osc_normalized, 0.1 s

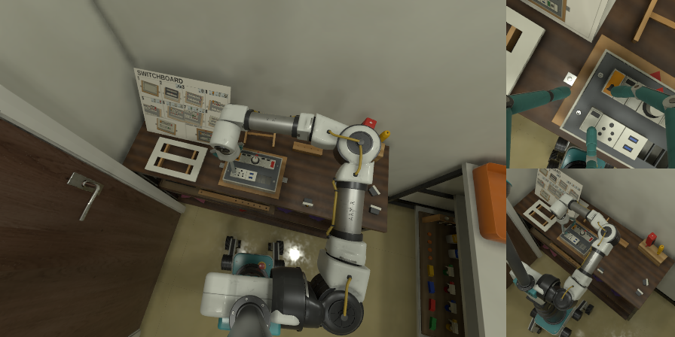R 514 131 105, 16 6 -98, -14 -99 -9, 66, tips 0 -38 199, 33 19 200, -35 22 201. Base. Camera 162 2 953, 36 3 -93, 9 -100 0

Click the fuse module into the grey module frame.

[0.000, 0.000, 0.000, 0.000, 0.000, 0.000, 0.27, 0.000, 0.000, 0.000, 0.000, 0.000, 0.000, 0.000, 0.000, 0.000, 0.000, 0.000, 0.000]
